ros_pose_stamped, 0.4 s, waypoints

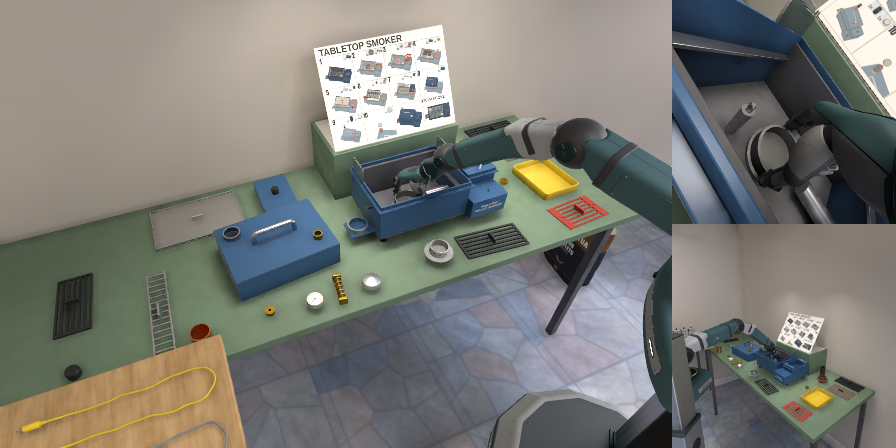R 728 -332 58, -2 -3 -100, 91 -42 0, 72, tips 15 6 125, 21 94 127, 4 92 126. Base. Camera 464 703 960, 32 -65 -69, -91 -42 -3
pose: {position: {x: 0.7281, y: -0.3321, z: 0.0577}, orientation: {x: 0.841, y: 0.541, z: -0.017, w: 0.009}}
gripper: {position: 0.0723}
thumb: {thumb_x: 0.0153, thumb_y: 0.0057, thumb_z: 0.1248}
index: {index_x: 0.0207, index_y: 0.0937, index_z: 0.1271}
middle: {middle_x: 0.0045, middle_y: 0.0924, middle_z: 0.1256}
base: {forward: 0.0000, left: 0.0000, turn_left: 0.000}

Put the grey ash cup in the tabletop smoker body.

pose: {position: {x: 0.7281, y: -0.3320, z: 0.0580}, orientation: {x: 0.841, y: 0.541, z: -0.017, w: 0.009}}
gripper: {position: 0.0790}
thumb: {thumb_x: 0.0153, thumb_y: 0.0014, thumb_z: 0.1246}
index: {index_x: 0.0210, index_y: 0.0981, index_z: 0.1261}
middle: {middle_x: 0.0041, middle_y: 0.0967, middle_z: 0.1257}
base: {forward: -0.0002, left: 0.0000, turn_left: 0.000}
